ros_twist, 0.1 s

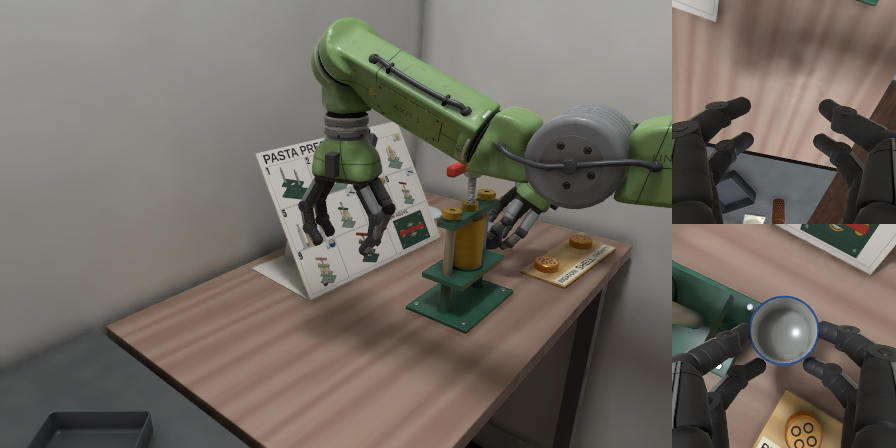R 589 -127 84, 46 26 -85, 48 -88 0, 54, tips 18 -34 147, 18 35 147, -18 26 145, -18 -26 145. L 630 279 199, 0 0 -100, -97 -25 0, 60, tips 19 38 146, 18 -38 147, -18 -37 146, -18 37 146. Base. Camera 149 817 522, 63 -67 -39, -73 -68 0

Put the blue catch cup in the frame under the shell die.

right_twist: {linear: {x: -0.209, y: 0.020, z: 0.001}, angular: {x: -0.04, y: 0.01, z: -0.44}}
right_gripper: {position: 0.039}
right_thumb: {thumb_x: 0.000, thumb_y: -0.011, thumb_z: 0.010}
right_index: {index_x: 0.000, index_y: 0.000, index_z: 0.000}
right_middle: {middle_x: 0.000, middle_y: 0.016, middle_z: 0.010}
right_ring: {ring_x: 0.000, ring_y: -0.016, ring_z: 0.010}
left_twist: {linear: {x: 0.000, y: 0.000, z: 0.000}, angular: {x: 0.00, y: 0.00, z: 0.00}}
left_gripper: {position: 0.060}
left_thumb: {thumb_x: 0.000, thumb_y: 0.000, thumb_z: 0.000}
left_index: {index_x: 0.000, index_y: 0.000, index_z: 0.000}
left_middle: {middle_x: 0.000, middle_y: 0.000, middle_z: 0.000}
left_ring: {ring_x: 0.000, ring_y: 0.000, ring_z: 0.000}
cmd_vel: {linear: {x: 0.000, y: 0.000}, angular: {z: 0.00}}
